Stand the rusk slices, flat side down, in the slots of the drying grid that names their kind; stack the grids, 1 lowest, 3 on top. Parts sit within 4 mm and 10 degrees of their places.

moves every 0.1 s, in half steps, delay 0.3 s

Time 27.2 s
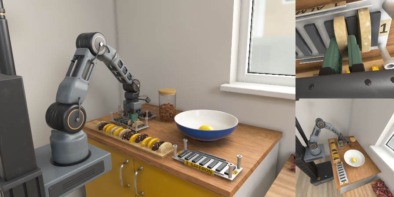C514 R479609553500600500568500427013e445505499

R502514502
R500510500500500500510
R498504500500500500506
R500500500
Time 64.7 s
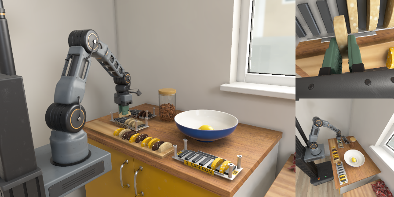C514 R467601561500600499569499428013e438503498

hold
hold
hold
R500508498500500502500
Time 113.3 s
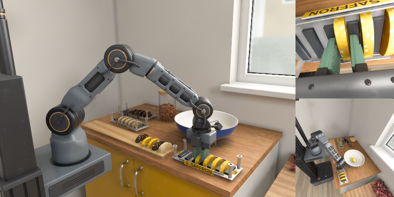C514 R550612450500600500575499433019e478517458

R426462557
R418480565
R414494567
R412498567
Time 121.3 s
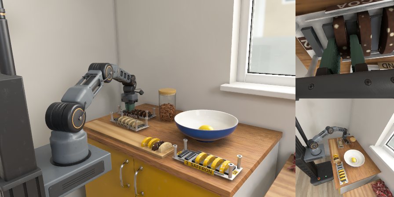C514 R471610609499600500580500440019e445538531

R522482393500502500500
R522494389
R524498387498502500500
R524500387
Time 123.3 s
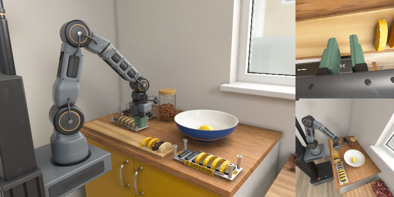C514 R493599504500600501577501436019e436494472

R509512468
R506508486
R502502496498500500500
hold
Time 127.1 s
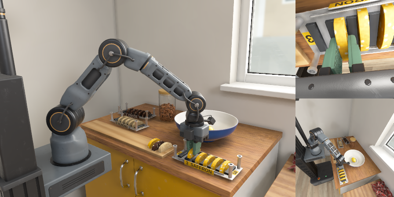C514 R544609455499600500575500433014e473512460

R500508502
R502516502
R500516500
R500510500500500500506
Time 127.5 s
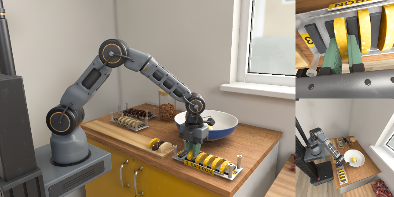C514 R544609455500600500575500433014e474512460

R500504500
hold
hold
hold
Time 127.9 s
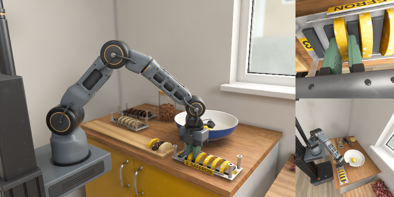C514 R544612455500600500575500433014e475513460

hold
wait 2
R500476500
R494452502
R473440517
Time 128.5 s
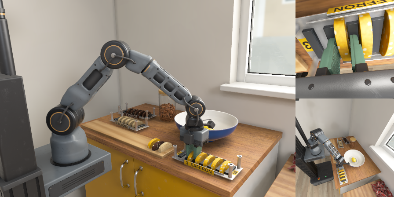C514 R544612456500600500575500433020e475513460

R449448534
R432464546500498500500
R424480551
R420492553
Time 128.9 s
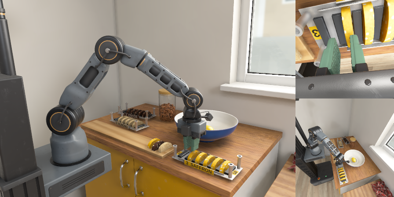C514 R541603458500600500575500433020e470509461

R418498555500498500500
R418502555
R420502553
R428506547502498502500
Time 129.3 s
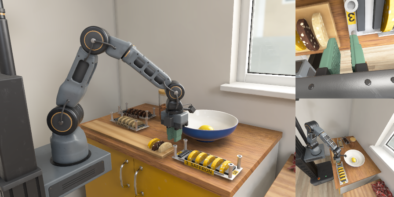C514 R525599468501600500575499434020e457501465

R439510540
R457512530500498502500
R475514519500498500500
R488508506
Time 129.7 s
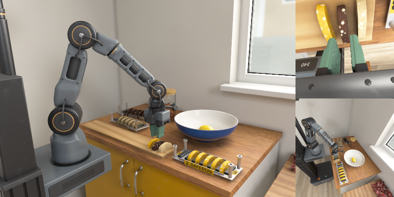C514 R509600479501600500576500435020e445496467

hold
R500500500
hold
hold
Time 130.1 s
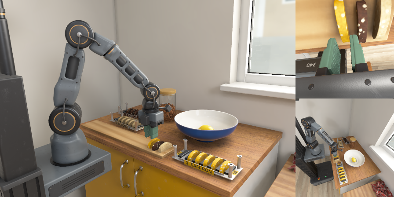C514 R504602482501600500577499436020e442495468

hold
R504510504
R508522510500502502500
R510536512
R510544510500502500492
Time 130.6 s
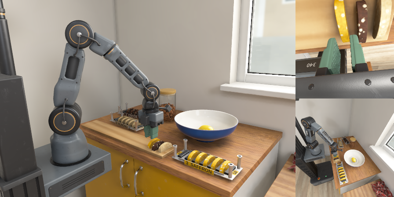C514 R504602482501600500577500436020e442495468

R506532506
R502516502500500500500
hold
hold
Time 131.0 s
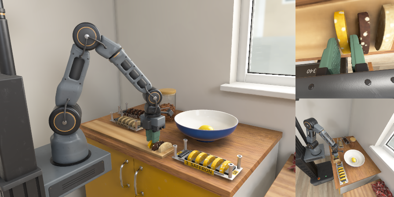C514 R506609484500600500576500435020e449498470

hold
hold
R498478500
R500452496
R511432478
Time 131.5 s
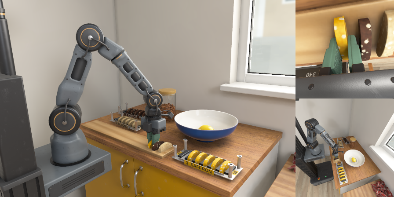C514 R506611484500600500576500435013e450498470

R522432455
R540454433500502500500
R551482418
R571498421
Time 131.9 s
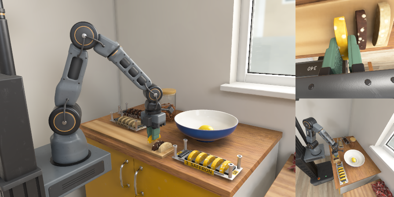C514 R507602483500600500576500435013e445496469

R586502437498502500500
R597508459
R599516475
R574534485
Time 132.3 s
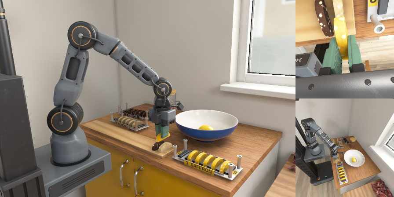C514 R517596467500600500576500434013e448497465

R542550493500502498500
R516554499
R506548502
R500530502
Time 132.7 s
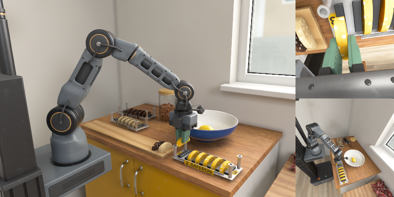C514 R536600461499600500575500434013e464505463

hold
R500500500
hold
hold
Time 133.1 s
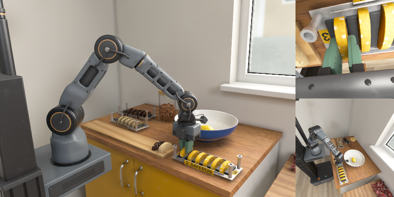C514 R538609461500600500574500433013e469509462

R502508500
R504516502
R504516502
R500510500500500500506
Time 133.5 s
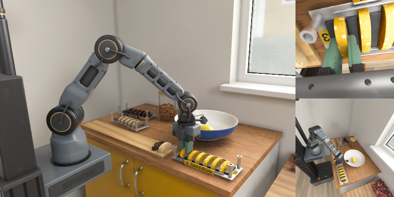C514 R538609461500600500574500433013e469509462

hold
hold
R500500500
hold
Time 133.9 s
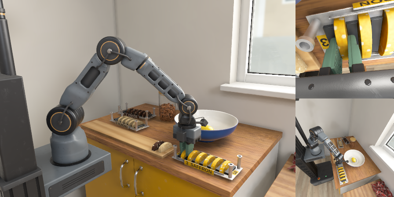C514 R538612461500600500574499433013e471510462

hold
R500464500
R496430502
R478422511
R457440524
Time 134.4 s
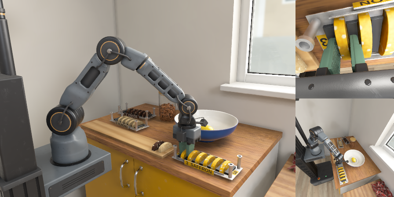C514 R538612461500600500574500433019e471510462

R437464532
R423482539
R419496541500502502500
R421504541
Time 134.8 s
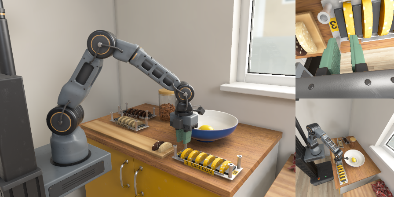C514 R534598463501600500574499433019e462503463

R427514537
R439522530
R461526519
R480524509
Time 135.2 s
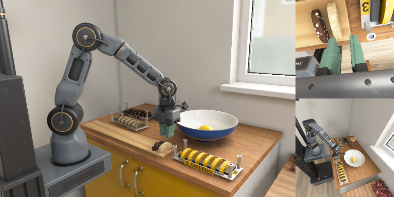C514 R518596471500600500574500433019e449497466

R494516502
R498506502
hold
hold
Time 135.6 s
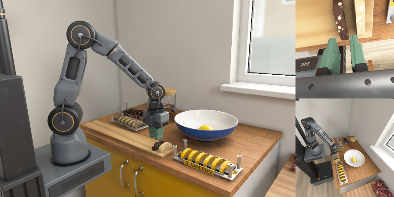C514 R509601476500600500574500433019e445496467

R504510504
R508522508
R510538510502500500500
R508544510502500500493
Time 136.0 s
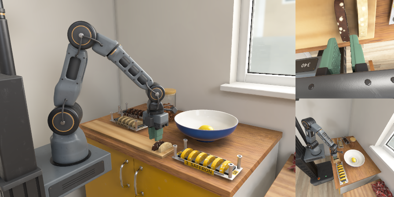C514 R509602476500600500574500433019e445496467

R504532506
R502516502
hold
hold
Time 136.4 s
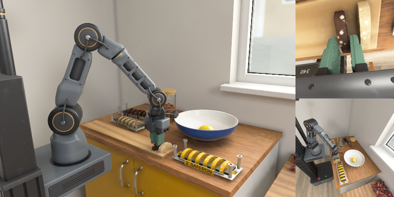C514 R510609478500600501574501433019e451498468

R500500500500500500497
hold
R500500500500500500496
R500500500500500500508
hold
R500496500
R500476500
R498454504
R489440530
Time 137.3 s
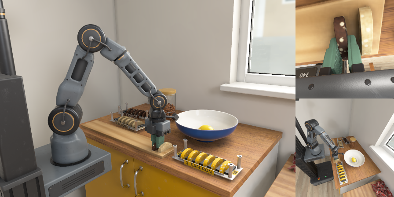C514 R511610478500600501574501433013e453499468

R480440563
R471456591498498500500
R466478601
R464492607500498500500
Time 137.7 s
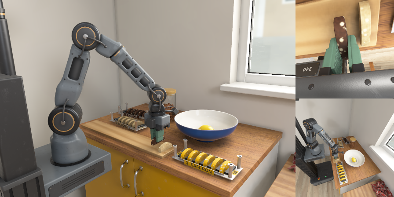C514 R510603480500600501574501433013e447497468

R464498607502498500500
R464502609
R464502609502498500500
R464502609500496500500
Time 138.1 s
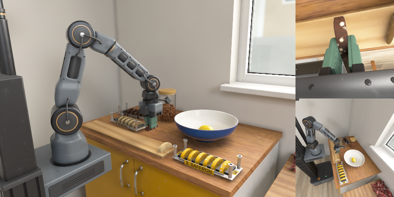C514 R503596500500600499575499433013e441496472

R464502609
R464502609
R464502609502498502500
R464502609
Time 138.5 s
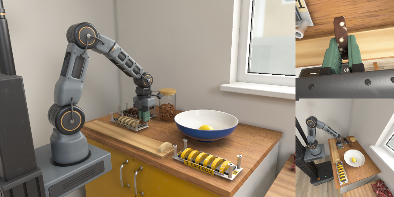C514 R496596523501600500576499435013e442497479

R464502609500498500500
R464502611500498500500
R464502609
R464502609502498500500
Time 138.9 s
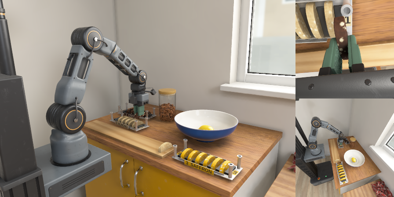C514 R488596545500600500577500436013e443500490

R464502609502496500500
R464502611
R464502609
R464502609500498500500
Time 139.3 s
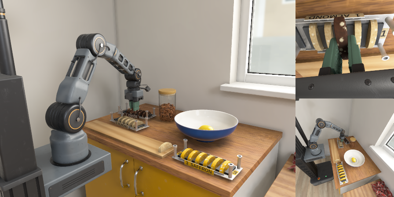C514 R480596568500600499578499437013e444507502

R464504609
R466512609502498500500
R468522603502498500500
R475534579
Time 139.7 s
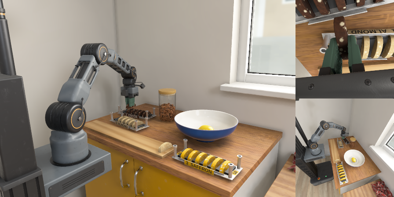C514 R472596590500600499579499438013e443517517

R482546553500498500500
R493548524
R498546508
R502528500
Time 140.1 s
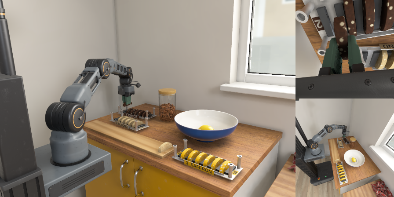C514 R465600611500600499580499439013e442536531

hold
hold
hold
R498502498502498500500
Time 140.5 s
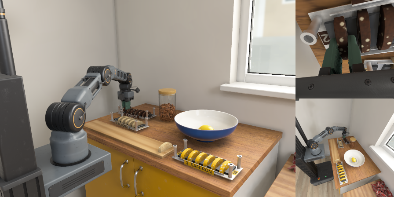C514 R465609614500600499580499440013e442543534

R496504498
R496508500502498500500
R498512500
R500512500
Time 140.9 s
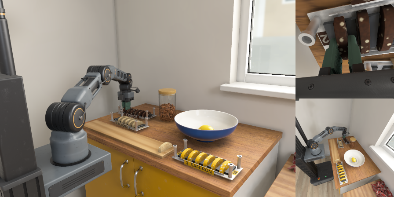C514 R464610614500600500580500440013e442542534

R500508500500500500510
R502504500500500500506
hold
R500500500
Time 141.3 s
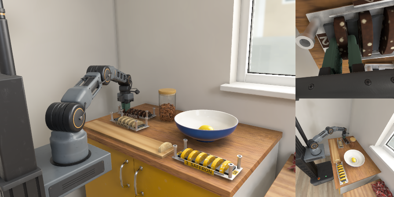C514 R464612614500600501581500441013e442542534

hold
R500500500
hold
hold
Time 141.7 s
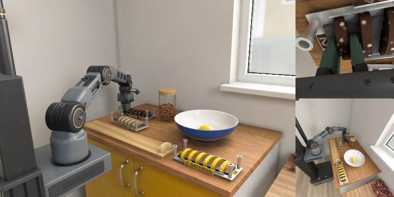C514 R464612614500600501581500441019e442542534

R500476500
R502452494
R513438466
R526444429500502502500
R535462405
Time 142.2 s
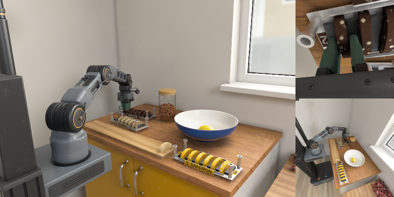C514 R464609614500600501581500441019e442542534

R538480395500504500500
R538494393
R538498391498502500500
R538500391498502500500
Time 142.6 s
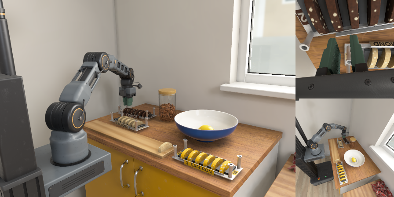C514 R470599599500600501580501440019e443525524

R538502393500504500500
R538502391
R540500391498502500500
R538500393498502500500
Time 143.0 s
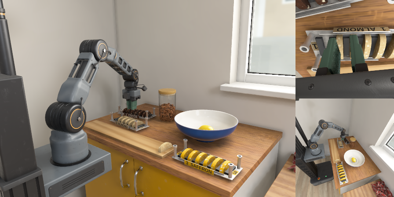C514 R477599576500600501579501438019e444512510

R540500393
R538500393498504500500
R538500393
R540502393498502500500
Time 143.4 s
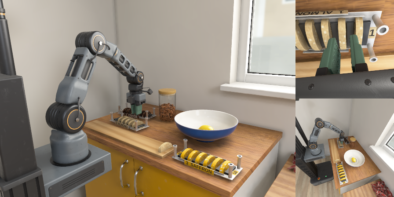C514 R486599554500600501578501437019e445504496

R540500393500502500500
R540500393
R538500393498502500500
R540500393498504500500
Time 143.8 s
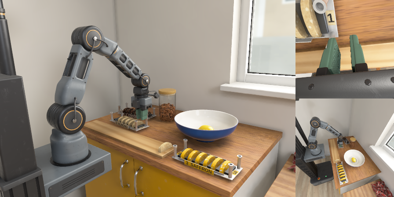C514 R494599531500600501576501435019e444499485

R540500393
R540500393498502500500
R542502392498502500500
R542502394
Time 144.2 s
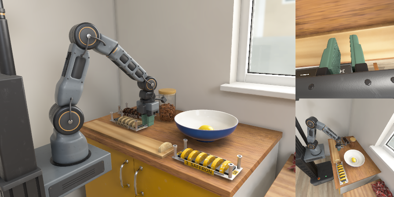C514 R502599509500600501575501434019e444497476

R540504395500504500500
R535506407
R529508427
R522512451498502498500
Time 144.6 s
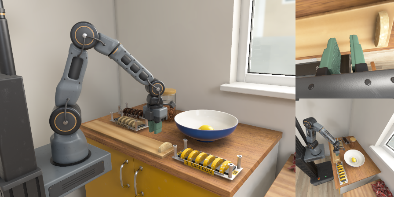C514 R510600487499600501574501433019e445497470

R515514469
R508510486498502500500
hold
hold
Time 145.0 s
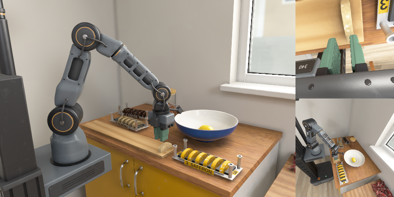C514 R515602473500600501573501431019e449498466

hold
hold
R504506506500502500500
R508516510
R510534510500502498500
